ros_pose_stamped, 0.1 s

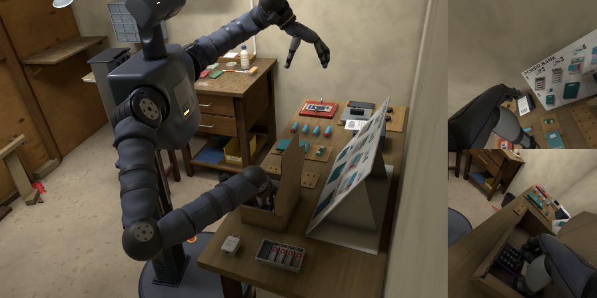R 401 -158 20, 7 -1 -100, 18 98 0, 45, tips 15 15 124, 21 75 125, 4 75 126, -13 73 121, -28 71 109. L 488 153 369, 0 0 -100, -100 0 0, 96, tips 15 12 123, 21 -106 124, 4 -106 125, -13 -107 122, -28 -104 102. Base. Camera 556 -974 780, -27 80 -53, 96 25 -12
right_pose: {position: {x: 0.4006, y: -0.1578, z: 0.0203}, orientation: {x: 0.091, y: 0.995, z: -0.003, w: 0.036}}
right_gripper: {position: 0.0450}
right_thumb: {thumb_x: 0.0153, thumb_y: 0.0146, thumb_z: 0.1243}
right_index: {index_x: 0.0210, index_y: 0.0747, index_z: 0.1254}
right_middle: {middle_x: 0.0040, middle_y: 0.0745, middle_z: 0.1256}
right_ring: {ring_x: -0.0126, ring_y: 0.0730, ring_z: 0.1213}
right_little: {little_x: -0.0275, little_y: 0.0705, little_z: 0.1089}
left_pose: {position: {x: 0.4880, y: 0.1531, z: 0.3686}, orientation: {x: 0.707, y: -0.707, z: 0.000, w: 0.000}}
left_gripper: {position: 0.0960}
left_thumb: {thumb_x: 0.0151, thumb_y: 0.0120, thumb_z: 0.1231}
left_index: {index_x: 0.0211, index_y: -0.1057, index_z: 0.1242}
left_middle: {middle_x: 0.0040, middle_y: -0.1062, middle_z: 0.1253}
left_ring: {ring_x: -0.0125, ring_y: -0.1069, ring_z: 0.1215}
left_little: {little_x: -0.0281, little_y: -0.1044, little_z: 0.1022}
base: {forward: 0.0000, left: 0.0000, turn_left: 0.000}

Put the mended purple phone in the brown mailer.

right_pose: {position: {x: 0.4006, y: -0.1578, z: 0.0203}, orientation: {x: 0.091, y: 0.995, z: -0.004, w: 0.035}}
right_gripper: {position: 0.0464}
right_thumb: {thumb_x: 0.0153, thumb_y: 0.0129, thumb_z: 0.1243}
right_index: {index_x: 0.0208, index_y: 0.0763, index_z: 0.1255}
right_middle: {middle_x: 0.0039, middle_y: 0.0761, middle_z: 0.1255}
right_ring: {ring_x: -0.0126, ring_y: 0.0746, ring_z: 0.1213}
right_little: {little_x: -0.0275, little_y: 0.0725, little_z: 0.1089}
left_pose: {position: {x: 0.4881, y: 0.1530, z: 0.3686}, orientation: {x: 0.707, y: -0.707, z: 0.000, w: 0.000}}
base: {forward: 0.0001, left: 0.0000, turn_left: 0.000}
